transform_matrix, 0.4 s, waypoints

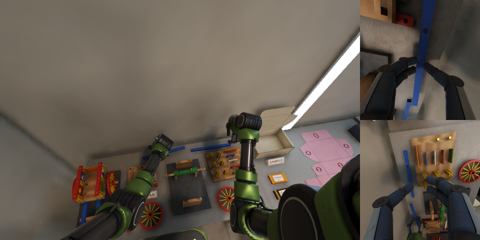R 539 -366 1033, 0 0 -100, -100 0 0, 25, tips 0 -22 145, 12 21 146, -12 21 146. L 604 -1 861, 1 -1 -100, 99 14 0, 11, tips 0 15 144, 12 -13 146, -12 -14 146. Base. Head -10 51. Camera 110 -15 1793, 61 -11 -78, -17 -98 0
right matrix: -0.003 -1.000 0.001 0.539 -1.000 0.003 -0.003 -0.366 0.003 -0.001 -1.000 1.033; gripper: 0.025; thumb: 0.000 -0.022 0.145; index: 0.012 0.021 0.146; middle: -0.012 0.021 0.146
left matrix: -0.135 0.991 0.006 0.604 0.991 0.135 -0.014 -0.001 -0.014 0.004 -1.000 0.861; gripper: 0.011; thumb: 0.000 0.015 0.144; index: 0.012 -0.013 0.146; middle: -0.012 -0.014 0.146
base: 0.000 0.000 0.000
head: -0.174 0.897

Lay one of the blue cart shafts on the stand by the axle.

right matrix: -0.003 -1.000 0.002 0.539 -1.000 0.003 -0.003 -0.366 0.003 -0.002 -1.000 1.033; index: 0.012 0.020 0.146; middle: -0.012 0.020 0.146
left matrix: -0.555 0.825 0.105 0.579 0.796 0.564 -0.220 -0.008 -0.241 -0.038 -0.970 0.931; gripper: 0.000; thumb: 0.000 0.001 0.139; index: 0.012 -0.001 0.142; middle: -0.012 -0.004 0.143
